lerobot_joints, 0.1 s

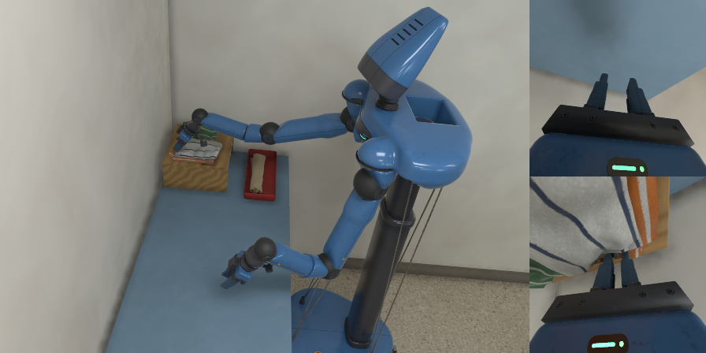R joints 13 60 38 -2 -68 5, 825 -397 1016, 49 -15 -86, 30 95 0, 17. L joints 27 10 120 21 -102 -15, 525 353 985, 53 -12 -84, 0 99 -14, 35. Torso joints 684. Base. Camera 468 1460 2245, -3 -81 -59, -100 -3 9
{"right_j1.pos": 13.1, "right_j2.pos": 60.1, "right_j3.pos": 38.1, "right_j4.pos": -2.3, "right_j5.pos": -67.5, "right_j6.pos": 5.0, "right_grip.pos": 18, "left_j1.pos": 26.5, "left_j2.pos": 9.7, "left_j3.pos": 120.2, "left_j4.pos": 20.5, "left_j5.pos": -102.2, "left_j6.pos": -15.1, "left_grip.pos": 38, "t1.pos": 684.1, "forward.pos": 0.0, "left.pos": 0.0, "turn_left.pos": 0.0}

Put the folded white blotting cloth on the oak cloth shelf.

{"right_j1.pos": 13.1, "right_j2.pos": 60.1, "right_j3.pos": 38.1, "right_j4.pos": -2.3, "right_j5.pos": -67.5, "right_j6.pos": 5.0, "right_grip.pos": 18, "left_j1.pos": 26.6, "left_j2.pos": 9.7, "left_j3.pos": 120.2, "left_j4.pos": 20.5, "left_j5.pos": -102.2, "left_j6.pos": -15.1, "left_grip.pos": 38, "t1.pos": 684.1, "forward.pos": 0.0, "left.pos": 0.0, "turn_left.pos": 0.0}
